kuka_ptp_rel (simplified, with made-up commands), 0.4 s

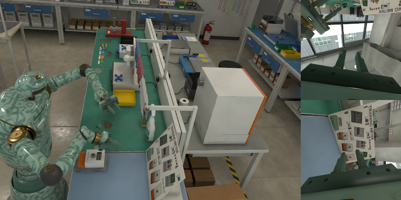R joints 111 55 -96 128 60 -88 20, 588 -215 1046, 88 0 -48, 48 -2 88, 30. L joints 117 33 -103 106 -49 -19 -33, 577 -56 1184, 44 -89 13, 86 46 23, 29. Torso joints 247. Base. Camera 554 -1221 2107, 15 80 -58, 99 -12 9

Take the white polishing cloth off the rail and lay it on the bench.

R: PTP_REL {A1 -4.64, A2 -0.42, A3 -0.15, A4 1.63, A5 -16.94, A6 -1.24, A7 6.21}
L: PTP_REL {A1 -9.69, A2 0.87, A3 6.05, A4 0.88, A5 1.00, A6 -8.25, A7 5.13}
